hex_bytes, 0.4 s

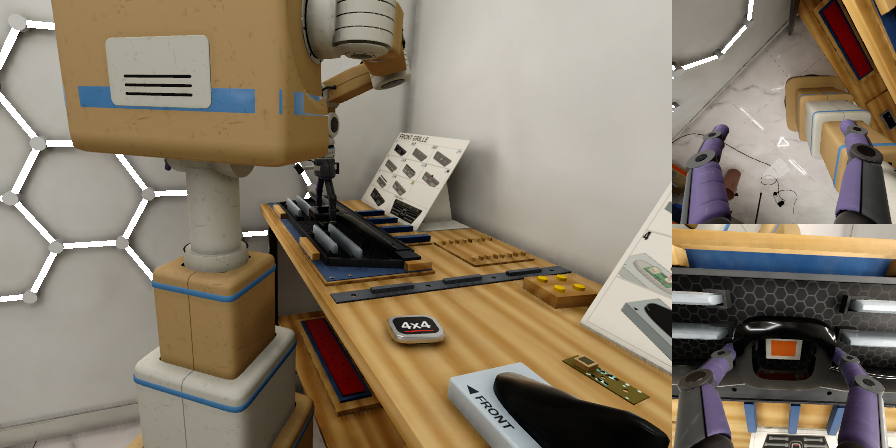R -20 266 1070, 5 100 1, -33 1 94, 107, tips 0 -62 147, 0 62 147. L -394 157 1067, 0 100 0, 95 0 -32, 126, tips 0 75 146, 0 -74 147. Base. Camera 328, 1 27 96, 100 -3 0

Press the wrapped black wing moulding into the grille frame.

80880585E8008008004428008008008008008007FF7FC801800800800000800800800800800800800800800
